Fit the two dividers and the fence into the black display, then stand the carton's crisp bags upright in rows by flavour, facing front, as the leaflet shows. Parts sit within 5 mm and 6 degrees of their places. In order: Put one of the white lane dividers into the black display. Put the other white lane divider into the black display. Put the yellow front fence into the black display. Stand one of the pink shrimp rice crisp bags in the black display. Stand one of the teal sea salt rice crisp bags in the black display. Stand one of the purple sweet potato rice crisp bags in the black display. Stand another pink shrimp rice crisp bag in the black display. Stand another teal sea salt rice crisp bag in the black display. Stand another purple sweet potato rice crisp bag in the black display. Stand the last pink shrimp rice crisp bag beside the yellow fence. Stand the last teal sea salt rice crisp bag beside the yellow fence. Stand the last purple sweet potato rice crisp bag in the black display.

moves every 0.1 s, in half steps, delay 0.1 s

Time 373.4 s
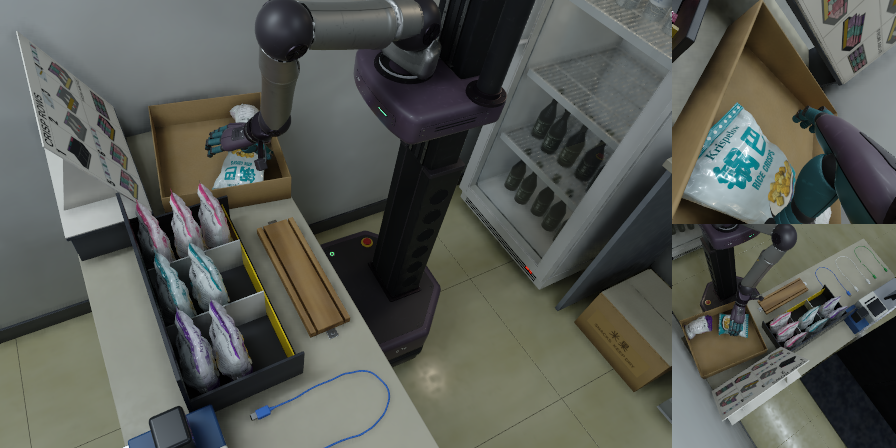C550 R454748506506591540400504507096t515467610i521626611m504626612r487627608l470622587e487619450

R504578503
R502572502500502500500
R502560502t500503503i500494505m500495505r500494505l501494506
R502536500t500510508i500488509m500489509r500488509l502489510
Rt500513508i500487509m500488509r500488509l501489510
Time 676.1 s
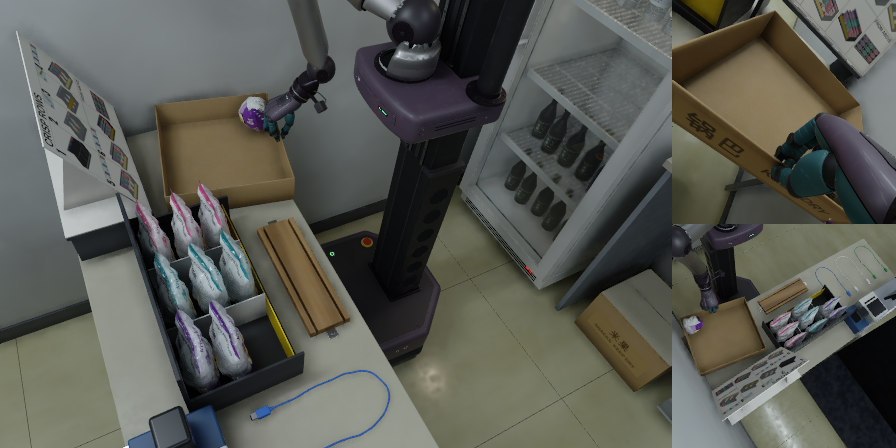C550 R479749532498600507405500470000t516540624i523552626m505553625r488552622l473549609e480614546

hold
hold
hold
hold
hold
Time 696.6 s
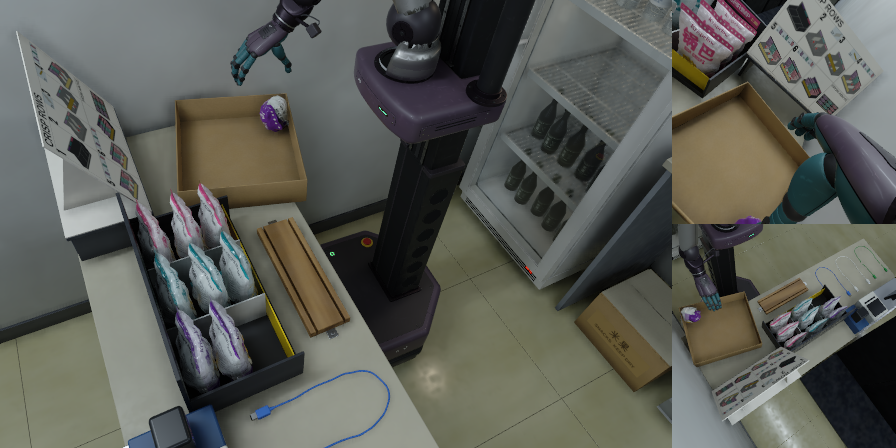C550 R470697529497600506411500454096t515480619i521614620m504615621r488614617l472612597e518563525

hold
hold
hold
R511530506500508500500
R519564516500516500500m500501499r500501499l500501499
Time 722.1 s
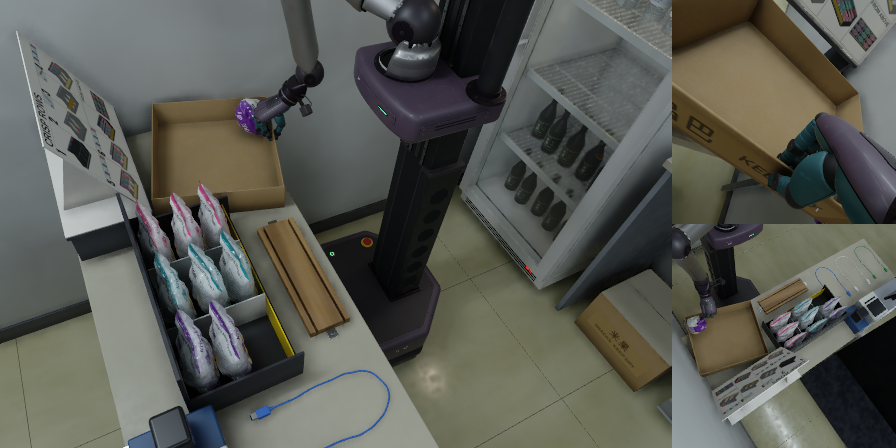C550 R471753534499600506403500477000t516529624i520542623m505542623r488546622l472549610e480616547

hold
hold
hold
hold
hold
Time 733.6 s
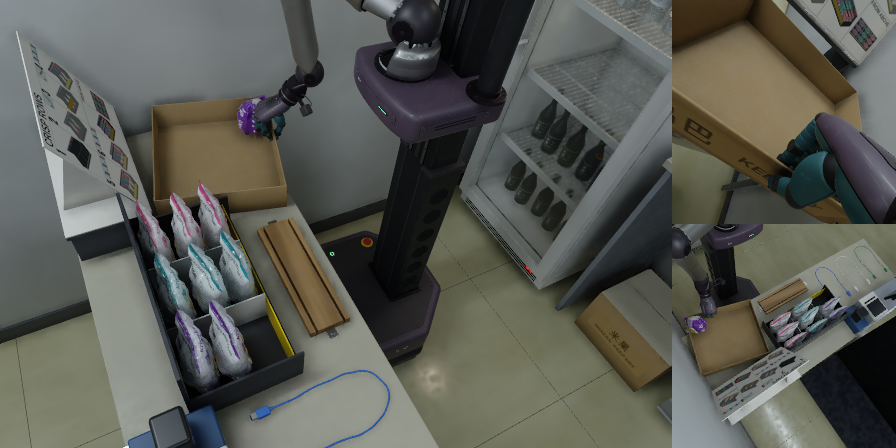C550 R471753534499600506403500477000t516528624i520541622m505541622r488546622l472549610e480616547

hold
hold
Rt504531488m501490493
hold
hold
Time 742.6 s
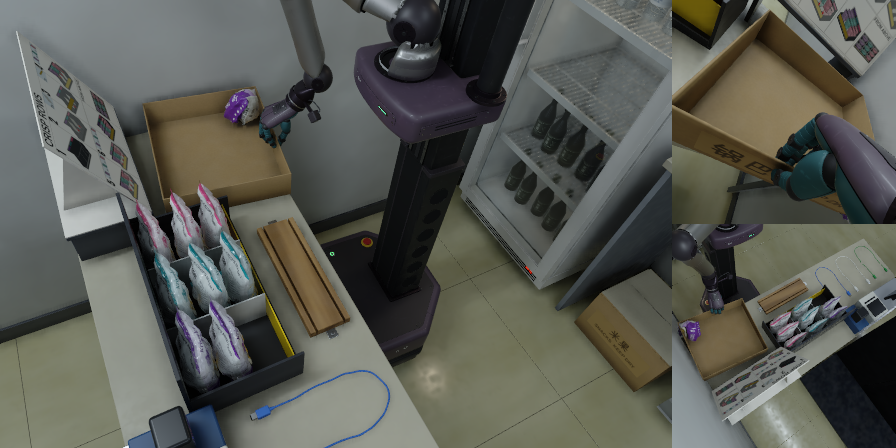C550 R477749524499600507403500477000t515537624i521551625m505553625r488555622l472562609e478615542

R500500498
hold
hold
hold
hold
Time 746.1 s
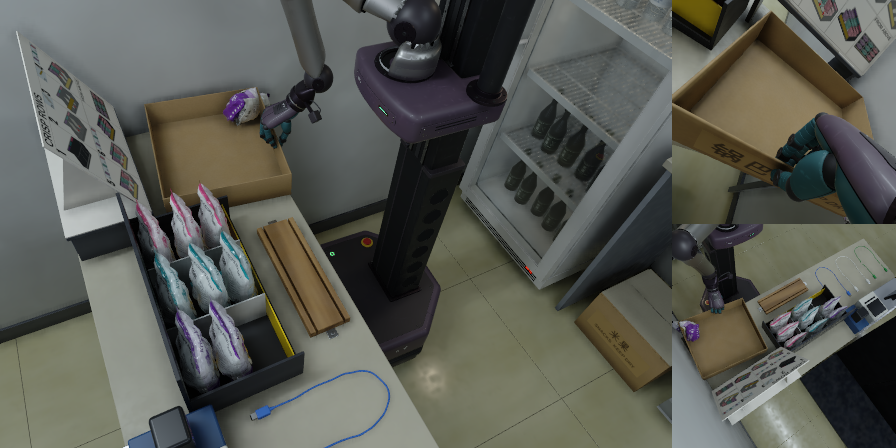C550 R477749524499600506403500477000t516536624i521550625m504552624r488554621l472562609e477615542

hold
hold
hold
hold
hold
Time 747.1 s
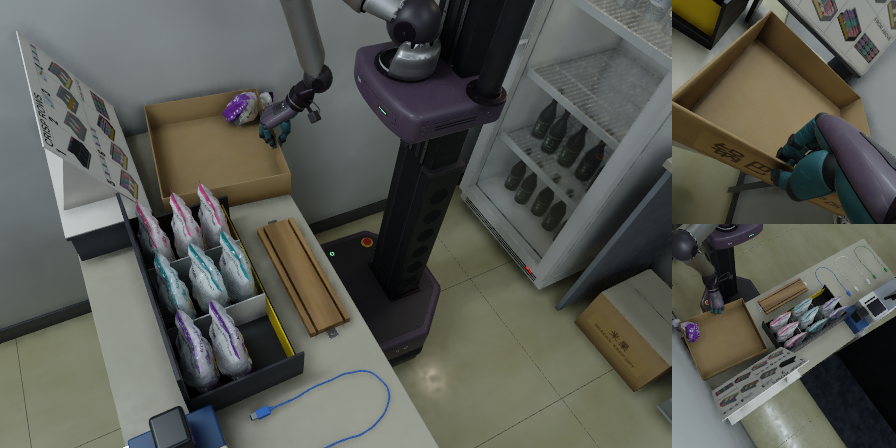C550 R477750524499600506403500477000t516537624i521550625m504553625r488554621l472562609e477615541

hold
hold
hold
hold
hold
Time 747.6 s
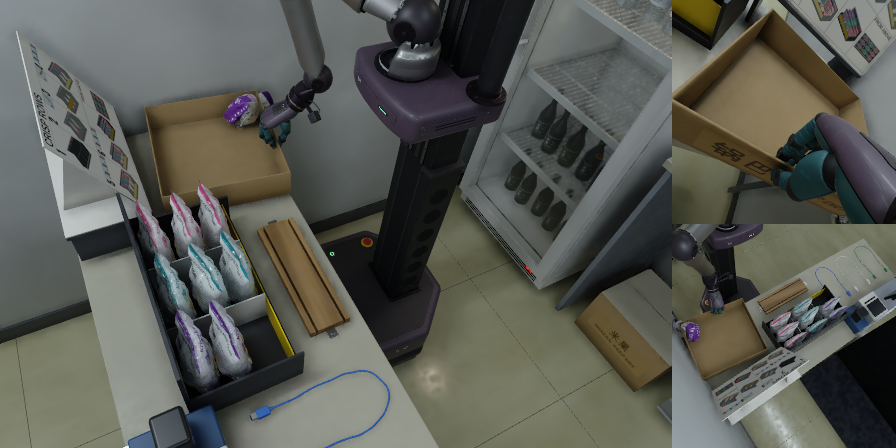C550 R476750524499600506403500477000t516537624i521550625m504553625r488554621l472562609e477615542

hold
hold
hold
hold
hold
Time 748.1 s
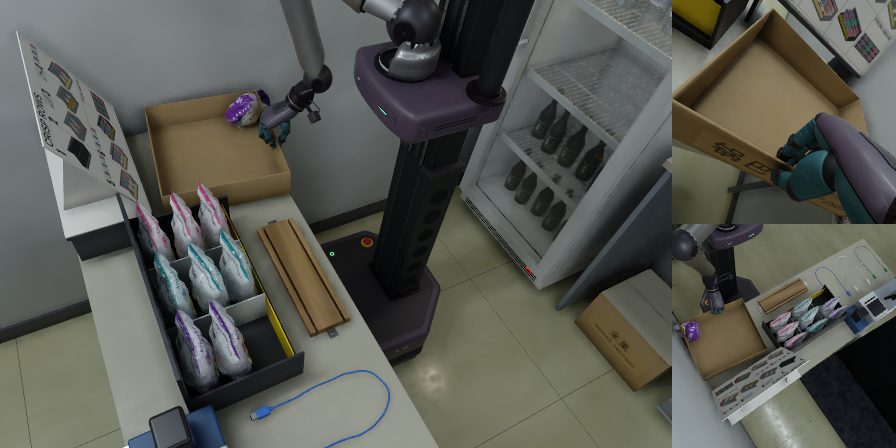C550 R476750524499600506403500477000t516537624i521550625m504553625r488554621l472562609e477615542

hold
hold
Rt502516494m500496497r500498500
hold
hold
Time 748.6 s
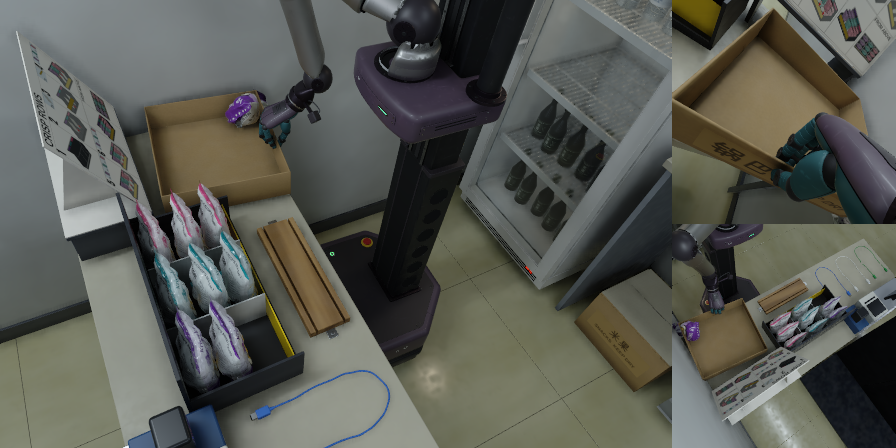C550 R476750524499600506403500477000t516537624i521550625m504553625r487555622l472562609e477615542

hold
hold
Rm501496498r501497499
hold
hold
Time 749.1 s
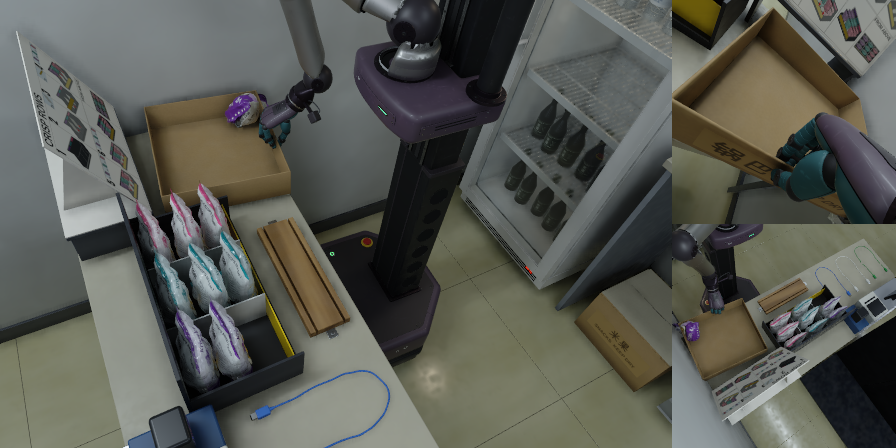C550 R476750524498600506403500477000t515537624i521550625m504553624r488555622l472562609e477615541

hold
hold
hold
hold
hold
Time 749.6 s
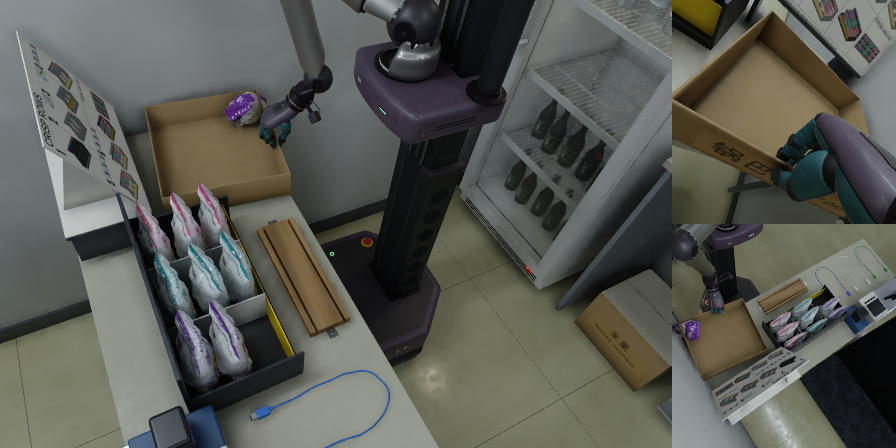C550 R477750524499600506403500477000t516537624i521550625m504553624r488554622l472562609e477615541

Rt499517494m500498499
Rm500497499
hold
hold
hold
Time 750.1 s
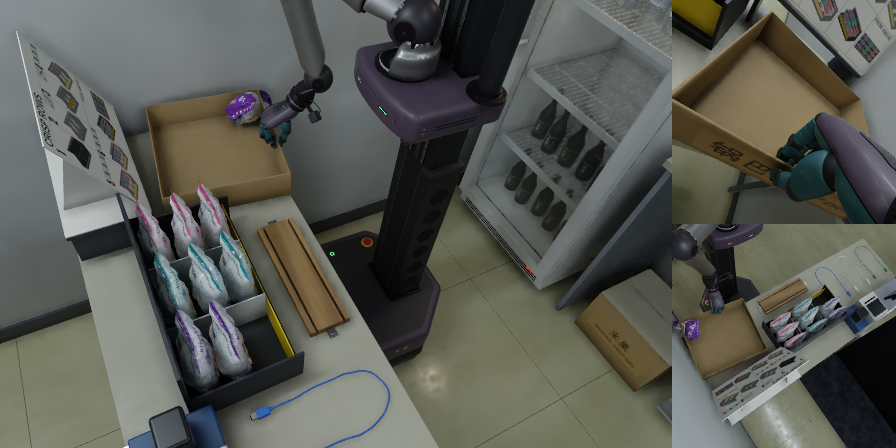C550 R477750524499600506403500477000t517536624i521550625m504552624r488554622l472562609e477615541

hold
hold
hold
hold
hold
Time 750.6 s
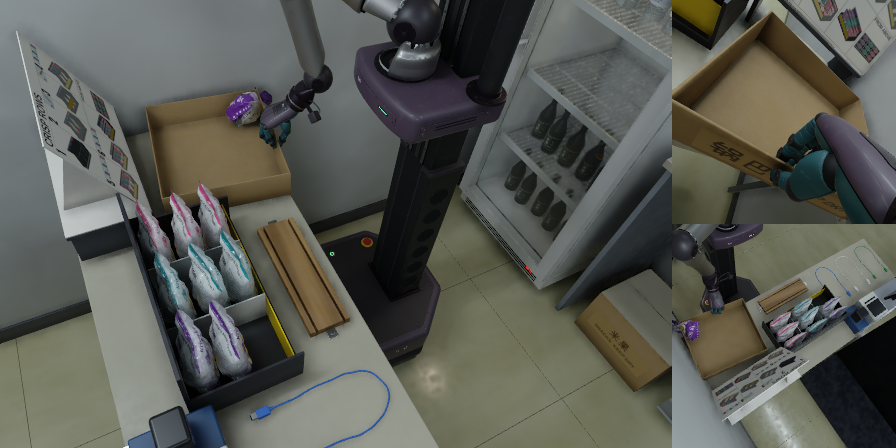C550 R477750524499600506403500477000t516536624i521550625m504552624r488554622l472562609e477615541

hold
hold
hold
hold
hold
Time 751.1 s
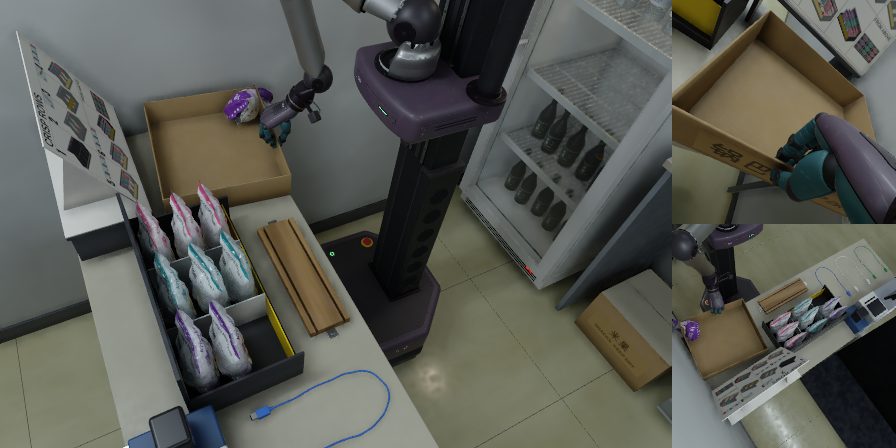C550 R476750524498600507403500477000t516536624i521550625m504552624r488554622l472562609e477615541

hold
hold
hold
hold
hold
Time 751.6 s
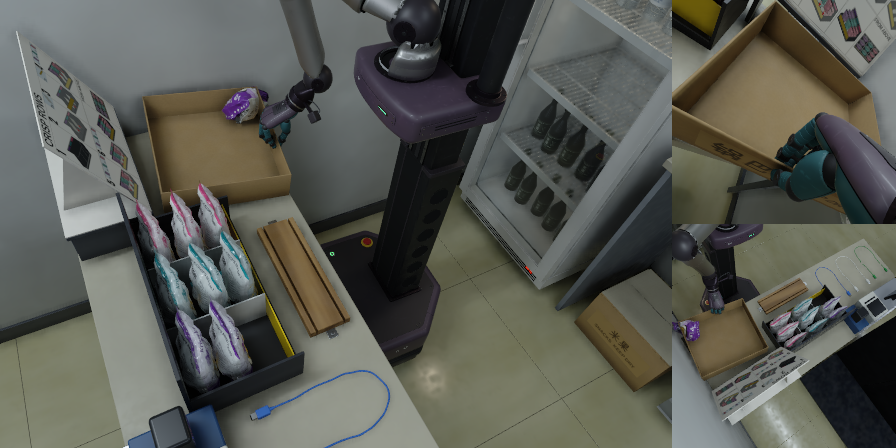C550 R477750524499600507403500477000t516537624i521550625m504553624r488554622l472562609e477615541

hold
hold
hold
hold
hold
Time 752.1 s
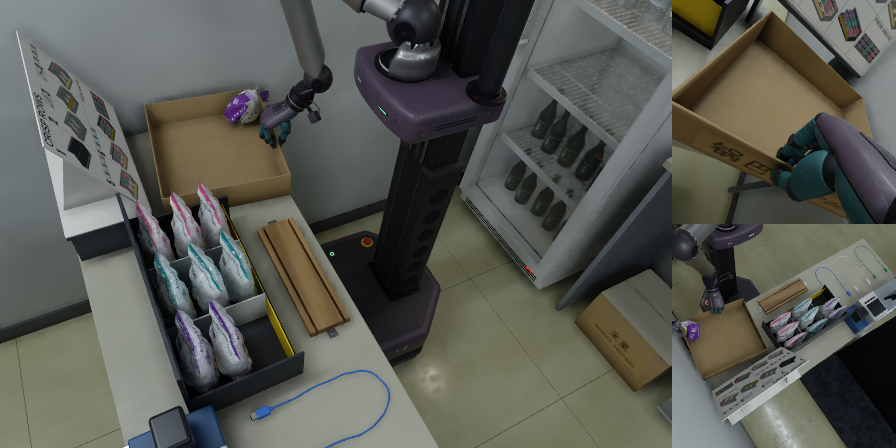C550 R477750524499600506403500477000t516537624i521550625m504553625r488554622l472562609e477615541

Rt499516495r500496498
hold
hold
hold
hold
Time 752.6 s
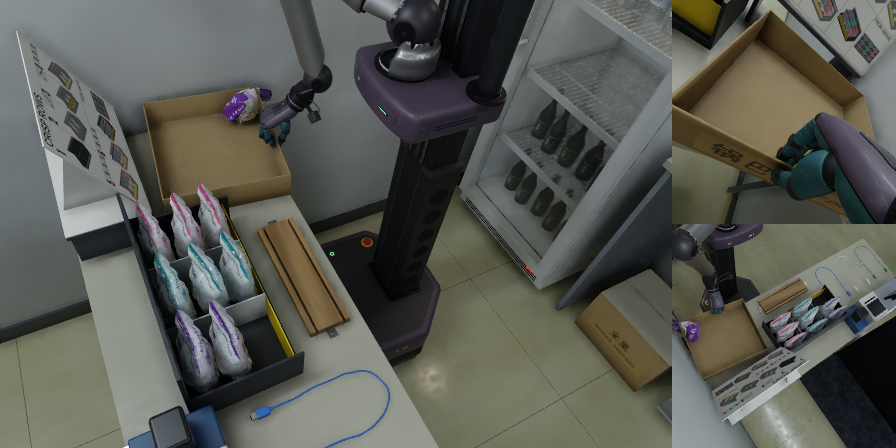C550 R476750524499600507403500477000t515537624i521550625m504553625r488554622l472562609e477615541

hold
hold
hold
hold
hold
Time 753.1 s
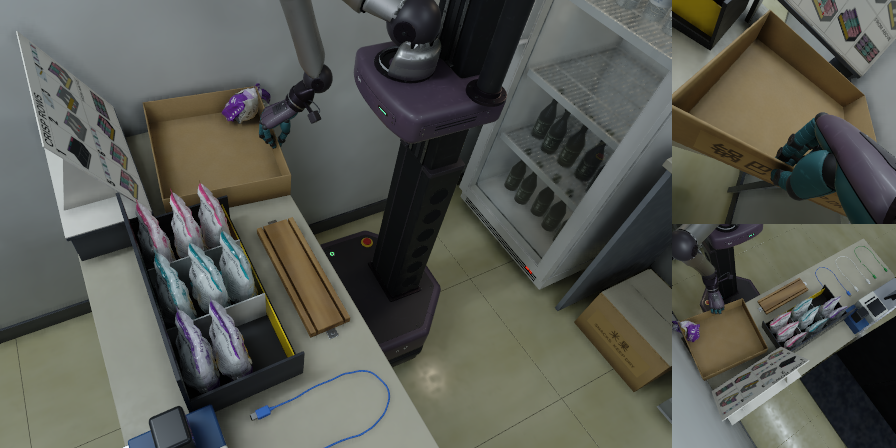C550 R477750524499600507403500477000t515537625i521550625m504553625r488554622l472562609e477615541

hold
hold
hold
hold
hold
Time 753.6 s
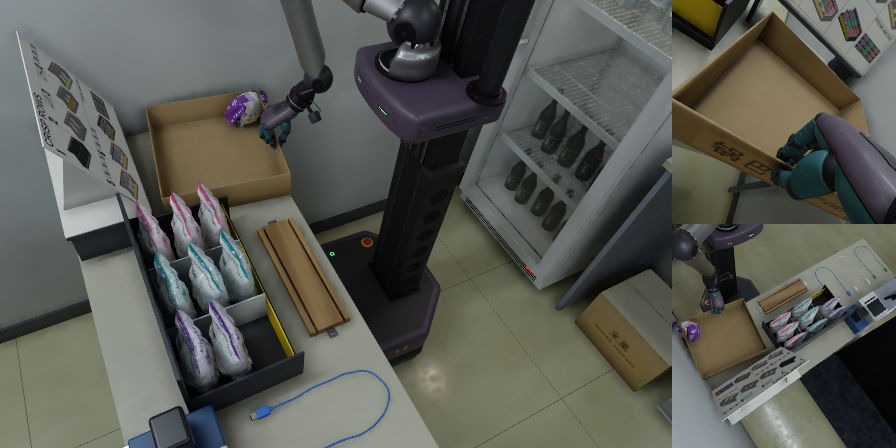C550 R477750523499600506403500477000t516537625i521550625m504553625r488554622l472562609e477615541

hold
hold
hold
hold
hold
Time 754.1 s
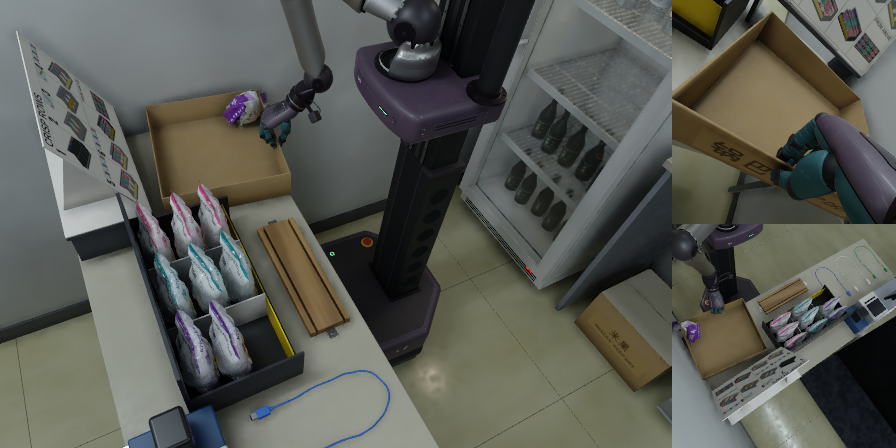C550 R477749524499600506403500477000t515537625i521550625m504553625r488554622l472562609e477615541

hold
hold
hold
hold
Rt500517493i500494497m500498499r500498499
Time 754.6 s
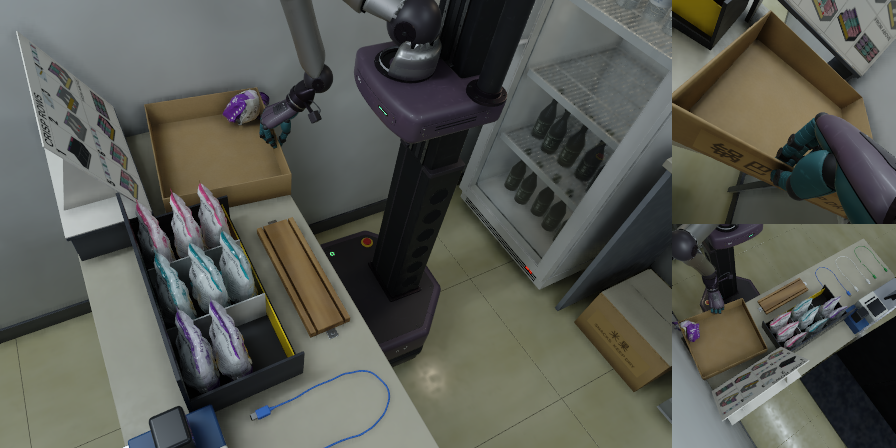C550 R477750524499600507403500477000t515536625i521550625m504552624r488553621l472562609e477615541

hold
hold
Rt501516494m500496498
hold
hold
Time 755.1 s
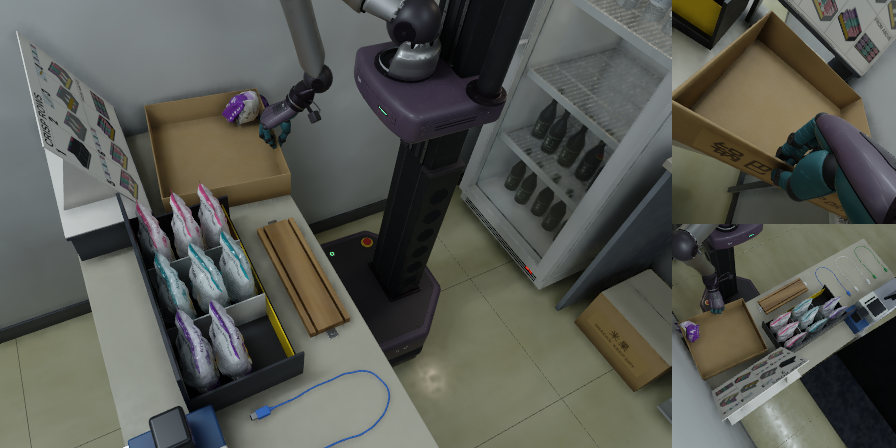C550 R477750524499600507403500477000t515537624i522550625m504553625r487554621l472562609e477615541

hold
hold
hold
hold
hold
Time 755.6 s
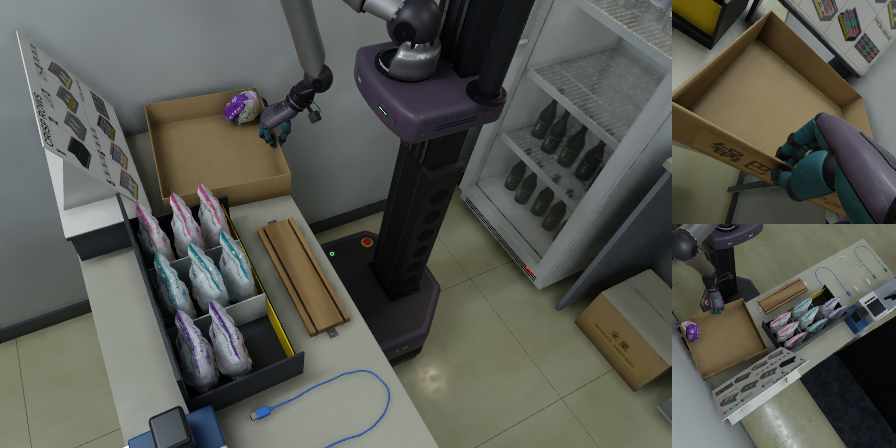C550 R477750524499600507403500477000t515537624i522550625m504552624r487554621l472562609e477615541

hold
hold
hold
hold
R502500500500502500500
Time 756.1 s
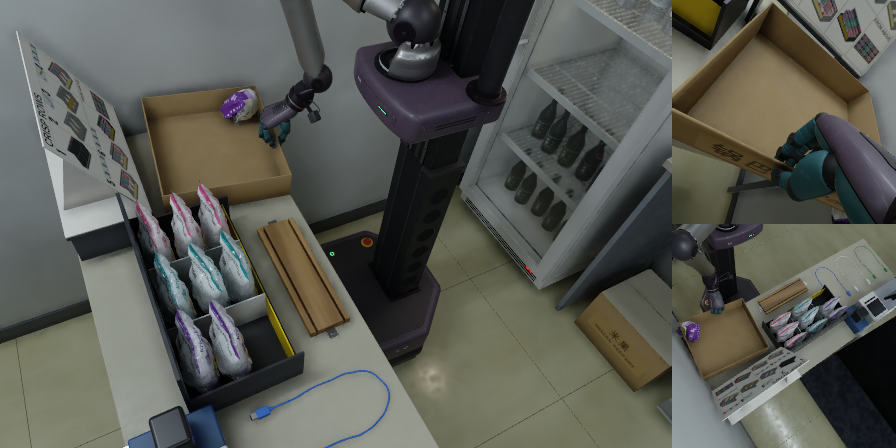C550 R476749524498600507403500477000t515537624i522550625m504553624r487555622l472562609e477615541

hold
hold
hold
hold
hold
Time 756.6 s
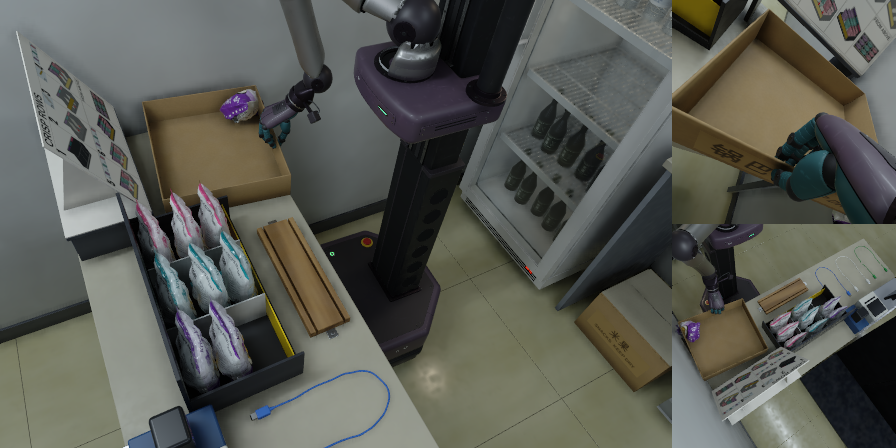C550 R476749524499600507403500478000t515537624i522550625m504553624r487555622l472562609e477615541

hold
hold
hold
hold
hold
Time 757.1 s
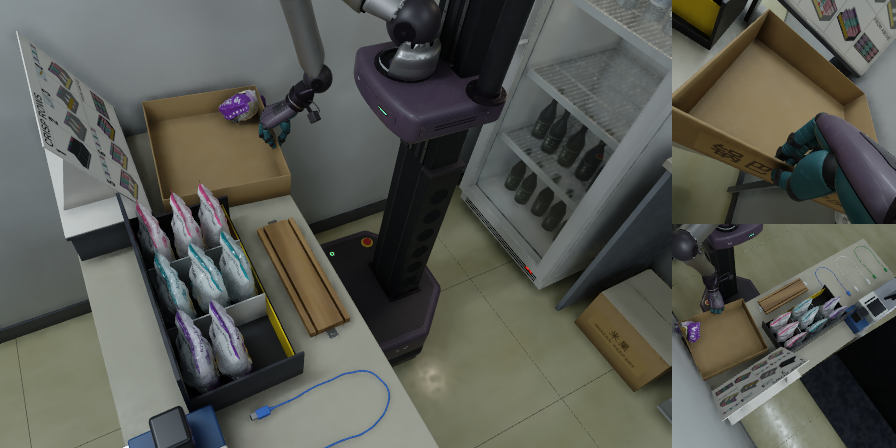C550 R476749524499600507403500478000t515537624i522550625m504553625r487555622l472562609e477615541

hold
hold
hold
hold
hold
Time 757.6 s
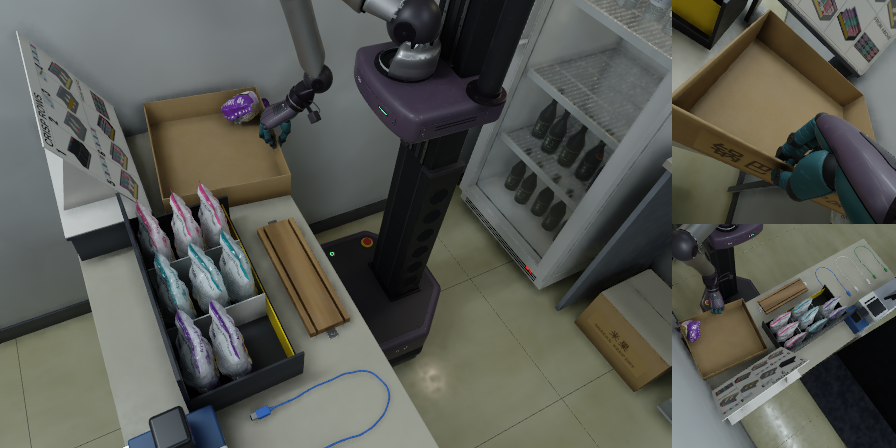C550 R477750524499600507403500478000t515537624i522550625m504553625r487555622l472562609e477615541

hold
hold
hold
hold
hold
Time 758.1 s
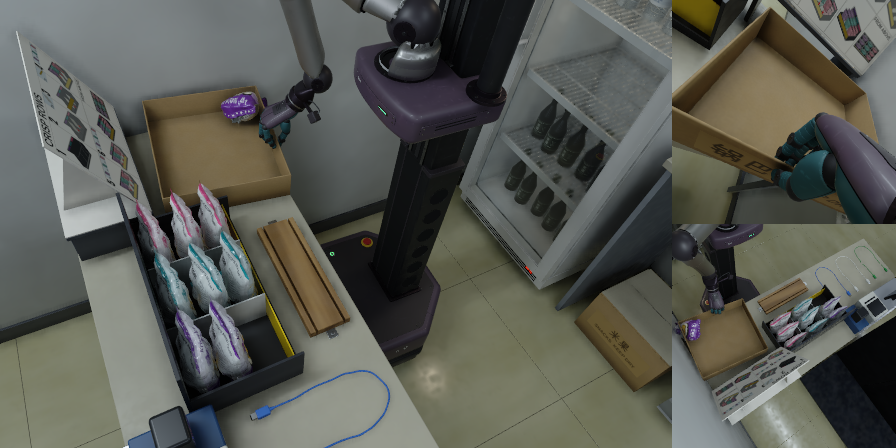C550 R476750524499600507403500478000t515537624i522550625m504553625r487555622l472562609e477615541

Rt502516494r501496498
hold
hold
hold
hold
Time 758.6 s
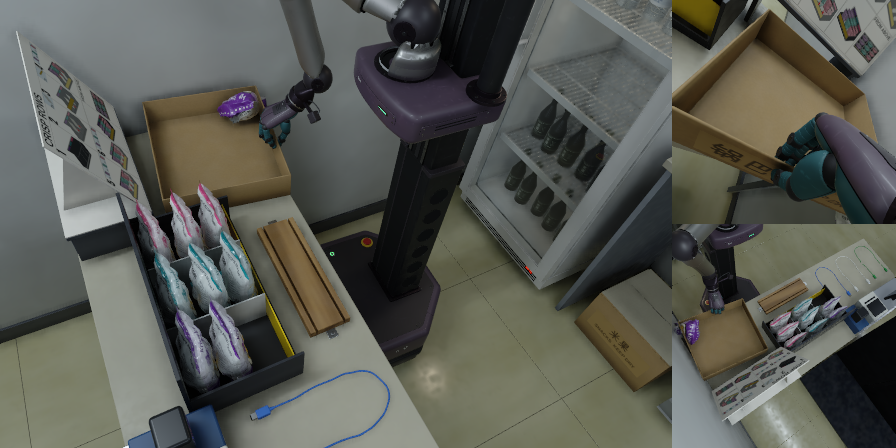C550 R476750524499600507403500478000t515537624i522550625m504553625r488555621l472562609e477615541

hold
hold
hold
R500500502
hold
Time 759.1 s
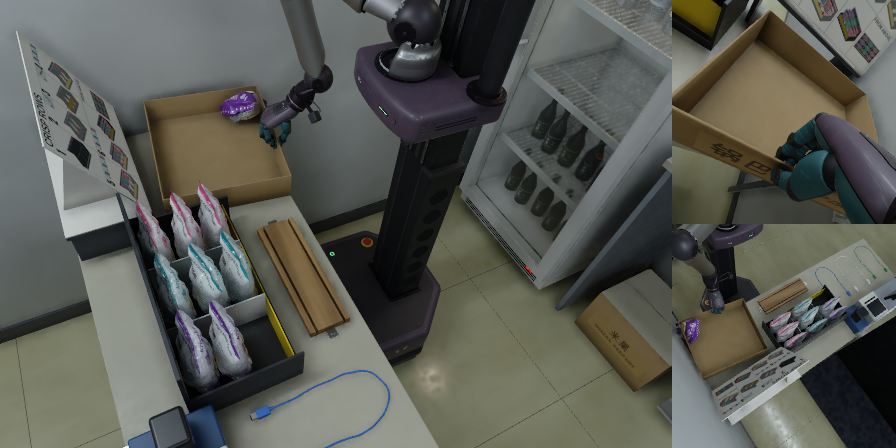C550 R477749523499600507403500478000t516537624i522550625m504553624r488554621l472562609e477615541

hold
hold
hold
hold
hold
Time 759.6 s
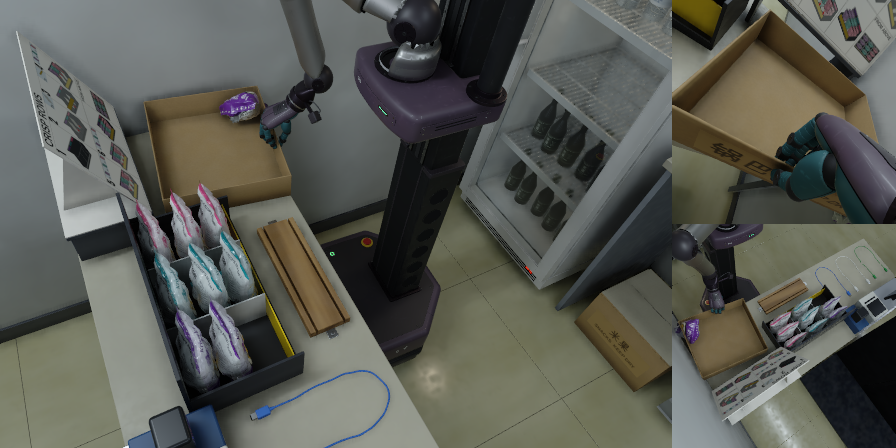C550 R477749523499600507403500477000t516537624i522550625m504553624r488554621l472562609e477615541

hold
hold
hold
hold
hold
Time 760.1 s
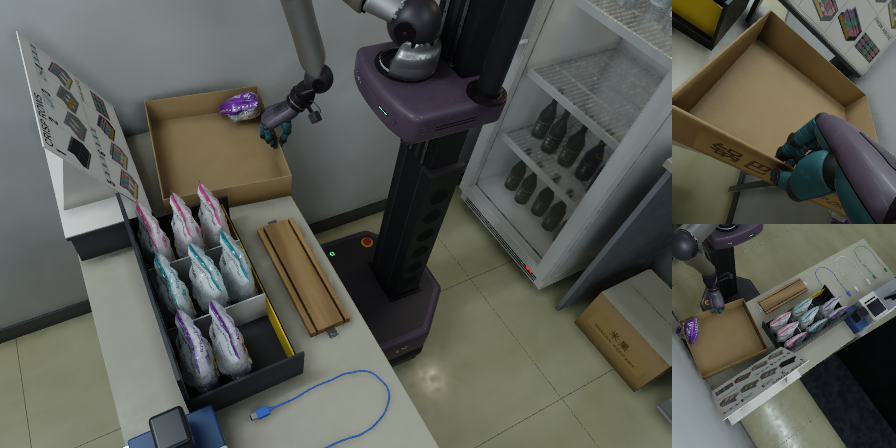C550 R477749523499600506403500478000t516536624i522550624m504552624r488554621l472562609e477615541

hold
Rt501518494i499495498m500498499r500499499
hold
Rr500499500
hold
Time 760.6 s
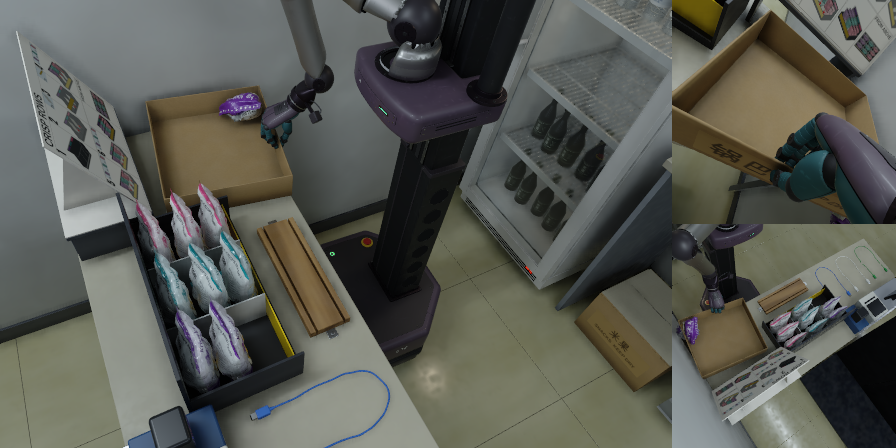C550 R478749523499600506403501478000t516536624i521549624m504552624r488553620l472562609e477615541

Rr500499500
hold
Rr500498499
hold
hold
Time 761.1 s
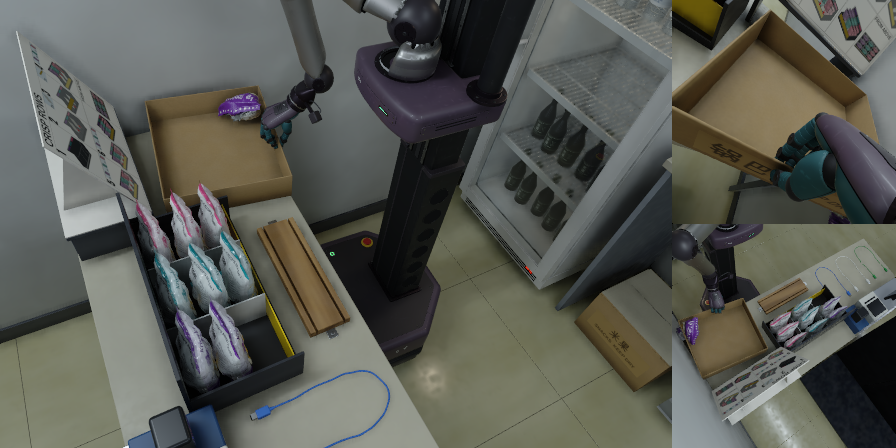C550 R477749523499600507403501478000t516536624i521550624m504552624r487553621l472562609e477615541

hold
hold
hold
hold
hold
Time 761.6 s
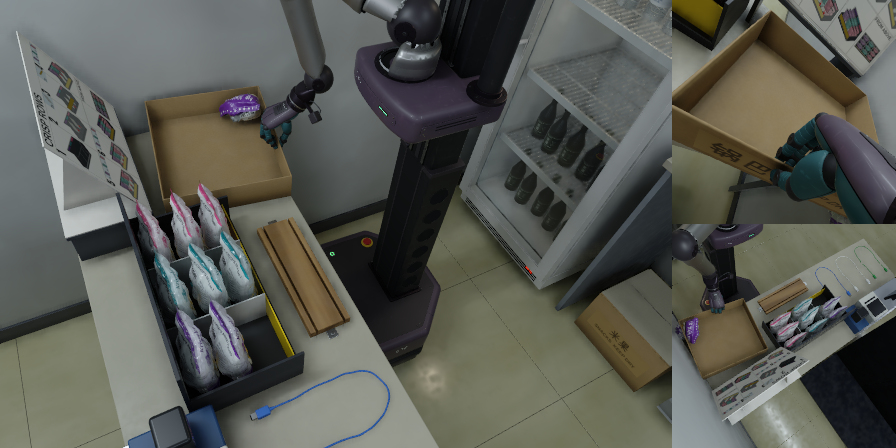C550 R477749523499600506403500478000t516536624i521550624m504552624r487554621l472562609e477615541

hold
hold
hold
hold
hold
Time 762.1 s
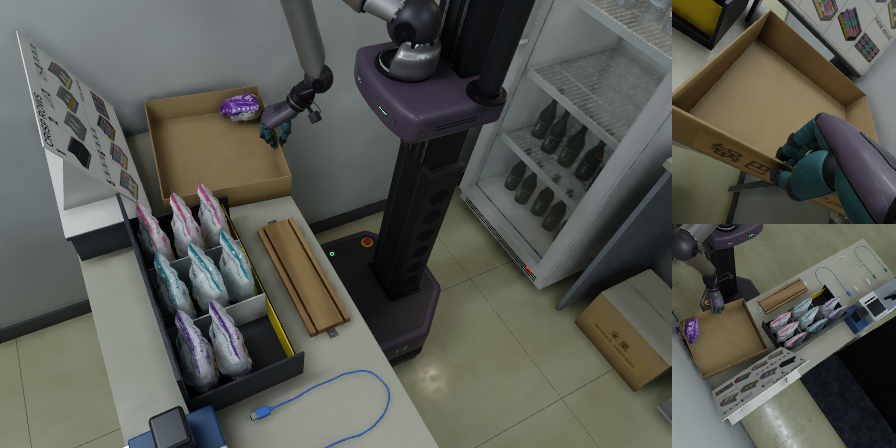C550 R477749523499600507403500478000t516536624i521550625m504552624r487554621l472562609e477615541

hold
hold
hold
hold
hold
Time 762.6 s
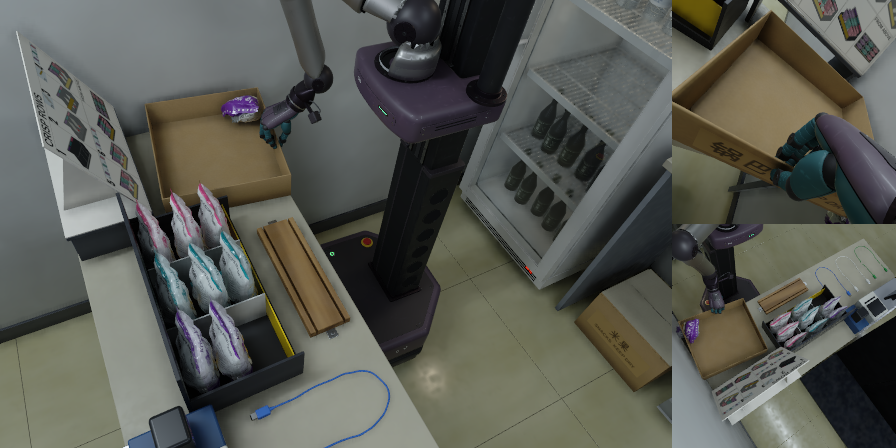C550 R477749523499600506403500478000t516537624i521550625m504553624r487554621l472562609e477615541

Rt499517493m501496498
hold
hold
hold
hold
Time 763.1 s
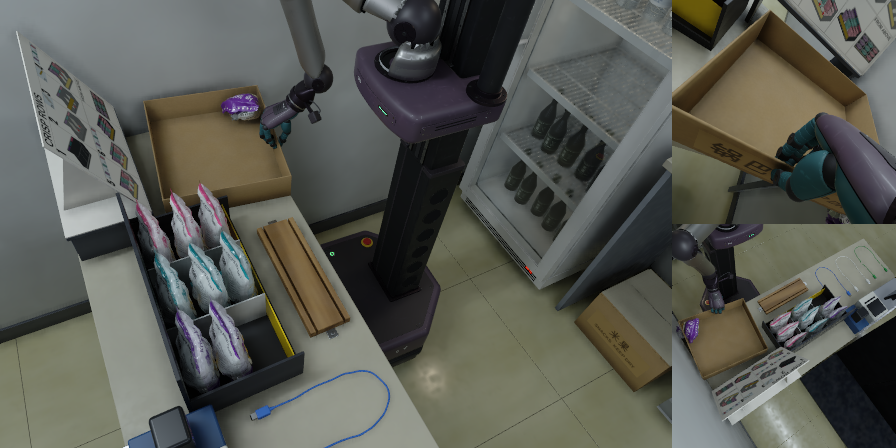C550 R477749523499600506403500478000t516537624i521550625m505552624r487554621l472562609e477615541

hold
hold
hold
hold
hold
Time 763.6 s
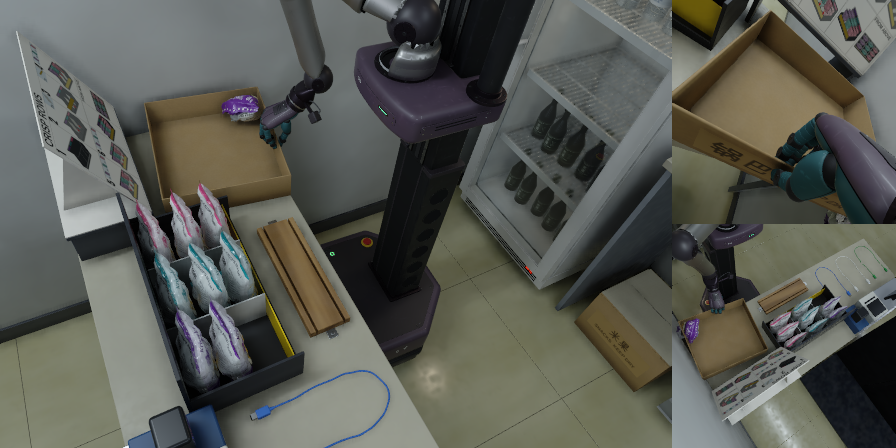C550 R477749523499600506403500478000t516537624i521550625m505553624r487554621l472562609e477615541

hold
hold
hold
hold
hold
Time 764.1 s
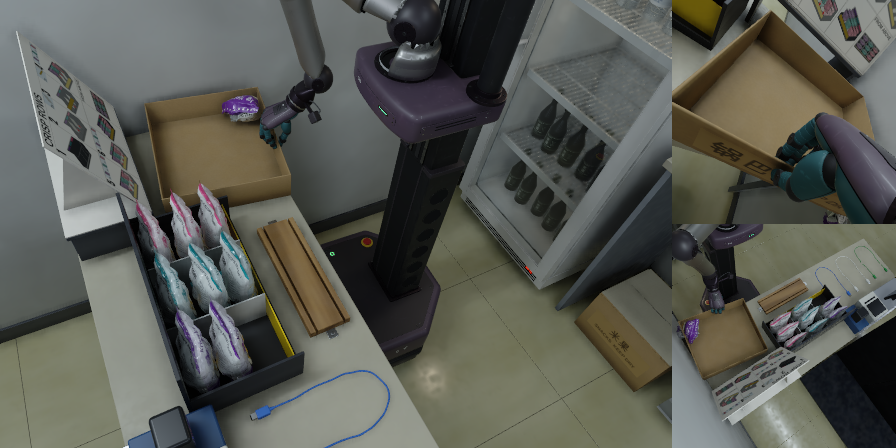C550 R477749523499600506403500478000t516537624i521550625m505553624r487554621l472562609e477615541

hold
hold
hold
hold
hold
